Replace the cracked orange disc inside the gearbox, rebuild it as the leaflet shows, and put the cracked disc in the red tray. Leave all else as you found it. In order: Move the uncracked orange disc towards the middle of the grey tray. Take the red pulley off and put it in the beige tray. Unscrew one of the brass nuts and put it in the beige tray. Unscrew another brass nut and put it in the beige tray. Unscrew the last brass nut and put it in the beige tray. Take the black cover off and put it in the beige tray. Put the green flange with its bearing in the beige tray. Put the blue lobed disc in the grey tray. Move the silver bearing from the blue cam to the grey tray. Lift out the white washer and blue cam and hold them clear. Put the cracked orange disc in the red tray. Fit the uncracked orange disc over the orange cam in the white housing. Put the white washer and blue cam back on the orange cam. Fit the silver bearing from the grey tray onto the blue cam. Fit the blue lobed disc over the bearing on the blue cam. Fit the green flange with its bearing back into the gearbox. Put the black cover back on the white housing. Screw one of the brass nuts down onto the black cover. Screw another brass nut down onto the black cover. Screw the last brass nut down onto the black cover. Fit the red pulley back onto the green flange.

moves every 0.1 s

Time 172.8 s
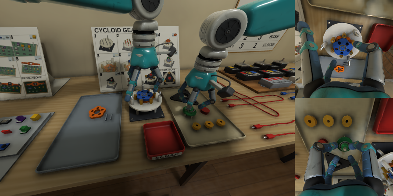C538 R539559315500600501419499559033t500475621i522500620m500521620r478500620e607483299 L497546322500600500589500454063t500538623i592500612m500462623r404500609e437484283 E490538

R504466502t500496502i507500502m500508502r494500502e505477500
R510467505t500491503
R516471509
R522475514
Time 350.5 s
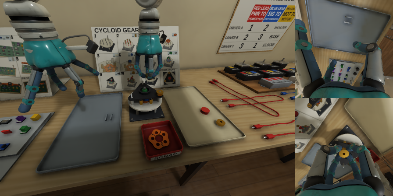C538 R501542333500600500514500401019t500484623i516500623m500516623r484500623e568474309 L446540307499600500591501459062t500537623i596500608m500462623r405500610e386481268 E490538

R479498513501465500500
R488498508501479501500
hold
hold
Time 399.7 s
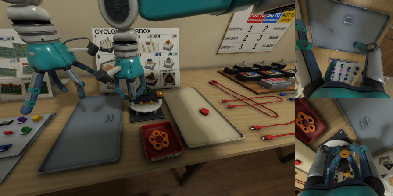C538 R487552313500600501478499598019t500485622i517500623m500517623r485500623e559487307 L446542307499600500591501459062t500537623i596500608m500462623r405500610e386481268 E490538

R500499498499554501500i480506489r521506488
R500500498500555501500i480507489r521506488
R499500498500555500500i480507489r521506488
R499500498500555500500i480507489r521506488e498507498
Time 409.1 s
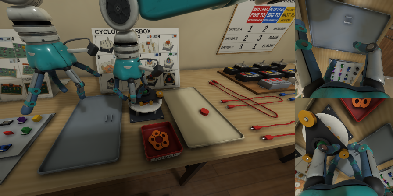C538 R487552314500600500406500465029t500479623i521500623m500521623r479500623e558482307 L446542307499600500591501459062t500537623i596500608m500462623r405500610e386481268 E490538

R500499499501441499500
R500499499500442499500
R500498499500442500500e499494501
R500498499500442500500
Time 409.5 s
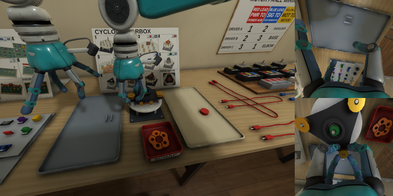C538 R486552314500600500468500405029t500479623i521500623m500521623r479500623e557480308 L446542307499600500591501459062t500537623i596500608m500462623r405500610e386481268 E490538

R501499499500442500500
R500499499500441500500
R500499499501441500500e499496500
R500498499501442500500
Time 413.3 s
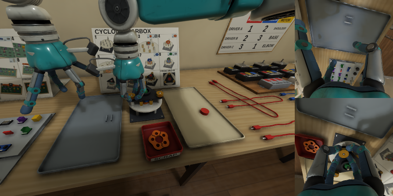C538 R486553314500600500543500590019t500483623i516500623m500516623r484500623e559489306 L446542307499600500591501459062t500537623i596500608m500462623r405500610e386481268 E490538

R500498499500558501500
R500498499500558501500
R500498499500545500500
R500498499500522500500
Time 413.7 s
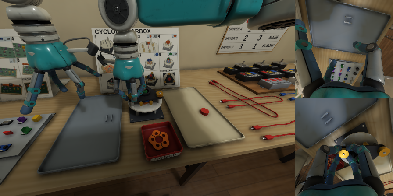C538 R487553314500600500595500532019t500483623i516500623m500516623r484500623e559493305 L446542307499600500591501459062t500537623i596500608m500462623r405500610e386481268 E490538

hold
hold
R500498499501499500500t500511495i485499493m500486493r515499492
R500498499501494500500t500504498i495500498m500495498r505500498
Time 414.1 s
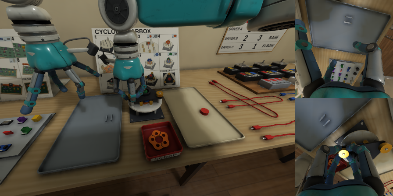C538 R487553314500600500596500527019t500483623i516500623m500516623r484500623e559493305 L446542307499600500591501459062t500537623i596500608m500462623r405500610e386481268 E490538

R500498499500475500500t500499500i501500500m500501500r499500500
R500498499500455499500t500498500i502500500m500502500r498500500e500491502
R500498499500445499500t500497500i503500500m500503500r497500500
R500499499500442500500
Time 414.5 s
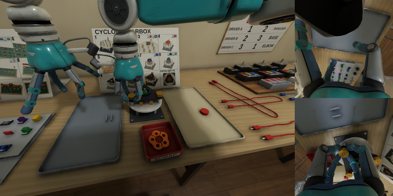C538 R487553314500600501566499575024t500480623i519500624m500518623r481500624e559490306 L446542307499600500591501459062t500537623i596500608m500462623r405500610e386481268 E490538

R501499499500442500500e501492502
R501499499500442499500i502500500m500502500r498500500
R500498499500442499500
R500498499500442500500m500501500
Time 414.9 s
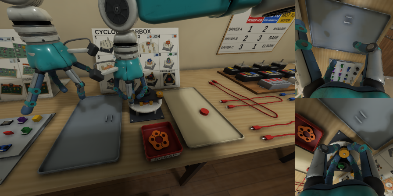C538 R487553314500600500484500599028t500479623i521500624m500520623r479500623e558487306 L446542307499600500591501459062t500537623i596500608m500462623r405500610e386481268 E490538

R501499499500441500500e500492502
R501499499500441500500
R500498499500442500500
R500498499500442499500
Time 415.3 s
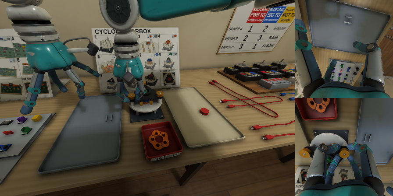C538 R487552314500600500413499550028t500479623i521500624m500521623r479500623e558484307 L446542307499600500591501459062t500537623i596500608m500462623r405500610e386481268 E490538

R500499499500442499500m500501500e496492501
R500499499500441500500
R500498500501441500500
R500499499501442500500
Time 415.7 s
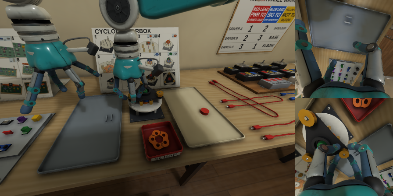C538 R487552314500600501407500464029t500479623i521500624m500521623r479500623e558482307 L446541307499600500591501459062t500537623i596500608m500462623r405500610e386481268 E490538

R500499499500442500500
R500498499500441499500e498494500
R500498499500442499500
R500499499500442500500
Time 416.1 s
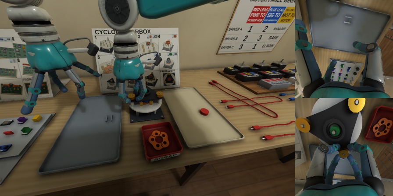C538 R486553314500600500468501405029t500479623i521500624m500521623r479500623e557480307 L446542307499600501591501459062t500537623i596500608m500462623r405500610e386481268 E490538

R501500499500441500500
R501499499500441500500e499494501
R500498499500441500500
R500498500501442500500
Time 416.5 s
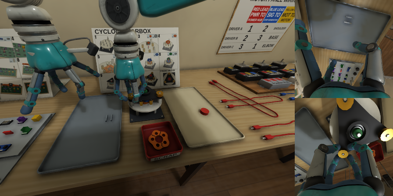C538 R487552314500600500544500410029t500479623i521500623m500521623r479500623e557478308 L446542307499600500591501459062t500537623i596500608m500462623r405500610e386481268 E490538

R500498499501442500500
R500499499500446500500
R500499499500466500500
hold
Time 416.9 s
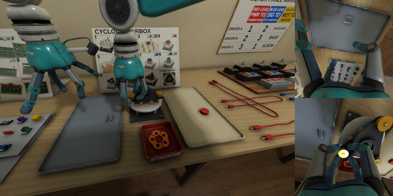C538 R487552314500600500596500472029t500479623i521500623m500521623r479500623e557478308 L446541307499600500591501459062t500537623i596500608m500462623r405500610e386481268 E490538

hold
hold
R500498499500501500500t500506500i494500500m500495500r506500500
R500499499500506500500
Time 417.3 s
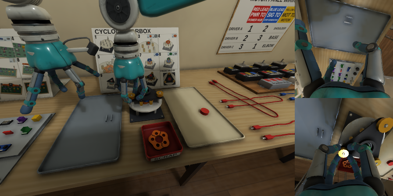C538 R486552314500600500596501472025t500481624i519500624m500520623r481500624e557478308 L446541307499600500591501459062t500537623i596500608m500462623r405500610e386481268 E490538

R500499499500525500500t500506500i494500500m500495500r506500500e498497500
R501499499500545500500t500500499i499500499m500495500r501500499
R501499499500555500500t500505498i494500498m500496499r505500498
R501499499500557500500t500511495i487500494m500489495r513500494
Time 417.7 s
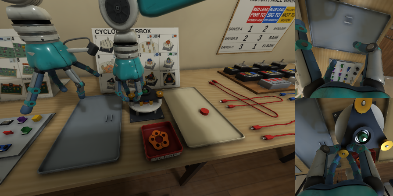C538 R486552314500600501558501418021t500482624i517500624m500517624r482500624e557478308 L446542307499600500591501459062t500537623i596500608m500462623r405500610e386481268 E490538

R501499500500558500500t500516493i480500490m500484491r520500490
R501499499500559500500t500517491i479500488m500481489r522500488
R501499499500559500500t500516492i480500489e499500500
R501499499500559500500t500515492
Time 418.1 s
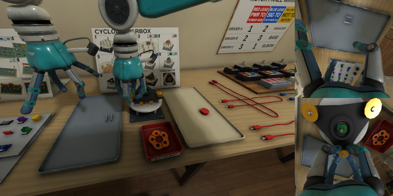C538 R486552314500600501484501401019t500484624i516500623m500516623r483500623e557480308 L446542307499600500591501459062t500537623i596500608m500462623r405500610e386481268 E490538

R501499499500559500500
R501499499500559501500
R501499499500558501500
R501499499500558500500
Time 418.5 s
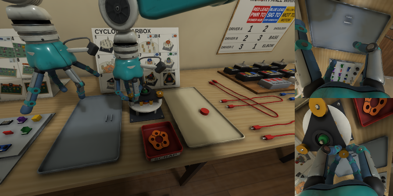C538 R486552314500600501409500459019t500484623i516500623m500516623r483500623e558482307 L446541307499600500591501459062t500537623i596500608m500462623r405500610e386481268 E490538

R501499499499559500500e501504499
R501499499500559501500
R501499499500559500500
R501499499500558500500
